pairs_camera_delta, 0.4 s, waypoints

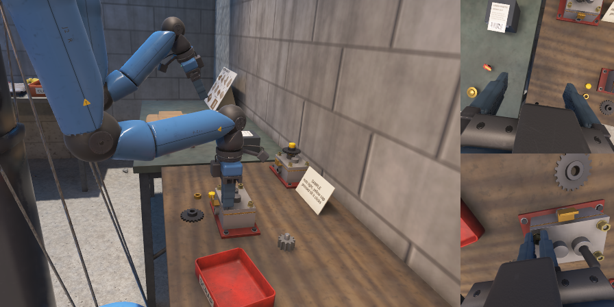R -7 126 851, -4 93 36, -22 -36 91, 12. L -106 -226 1132, 34 76 56, 25 50 -83, 94. Base. Camera 517, 4 -93 -36

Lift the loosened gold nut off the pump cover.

R: position x=+4 y=-6 z=-18 rotation rx=-1.5 ry=+29.9 rz=+11.9 grip=-12 | L: position x=+0 y=+0 z=+0 | base forward=+0 left=+0 turn_left=+0.0
